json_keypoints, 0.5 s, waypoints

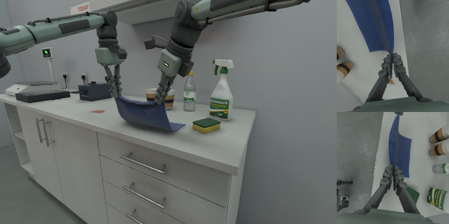R 566 333 141, 25 52 -82, 97 -8 25, 3. L 566 539 141, 15 7 -99, -99 1 -15, 3. Camera 148 49 232, 82 50 -27, 52 -85 0
{"right": {"points": [535.4, 270.6, 238.9, 554.6, 333.8, 138.1, 576.8, 332.1, 143.8]}, "left": {"points": [548.6, 529.8, 259.7, 554.6, 538.9, 139.6, 577.8, 538.7, 143.1]}}

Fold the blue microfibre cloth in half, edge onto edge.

{"right": {"points": [552.4, 272.3, 223.5, 580.7, 332.9, 123.4, 600.0, 331.0, 129.8]}, "left": {"points": [569.0, 525.8, 244.4, 581.0, 537.6, 125.1, 601.1, 537.3, 128.9]}}
